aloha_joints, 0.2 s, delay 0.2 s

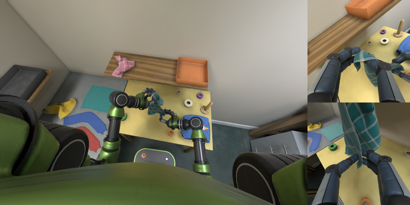R joints -5 -23 114 68 -86 22, 398 -11 217, 61 63 -47, 72 -69 0, 0, tips 0 -8 144, 12 8 146, -12 9 145. L joints -4 -15 136 48 -95 35, 466 62 350, 78 -41 -47, -61 -68 -41, 0, tips 0 4 142, 12 -5 145, -12 -6 144. Torso joints 751. Base. Camera 94 8 957, 45 6 -89, 13 -99 0
[-0.074, -0.258, 2.370, 0.832, -1.666, 0.608, 0.00, 0.000, 0.004, 0.142, 0.012, -0.005, 0.145, -0.012, -0.006, 0.144, -0.083, -0.400, 1.996, 1.194, -1.496, 0.387, 0.00, 0.000, -0.008, 0.144, 0.012, 0.008, 0.146, -0.012, 0.009, 0.145, 0.751, 0.000, 0.000, 0.000]

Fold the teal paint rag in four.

[-0.074, -0.258, 2.370, 0.832, -1.666, 0.608, 0.00, 0.000, -0.011, 0.134, 0.012, 0.007, 0.138, -0.012, 0.006, 0.139, -0.084, -0.400, 1.996, 1.194, -1.496, 0.387, 0.00, 0.000, 0.010, 0.133, 0.012, -0.008, 0.139, -0.012, -0.007, 0.138, 0.751, 0.000, 0.000, 0.001]
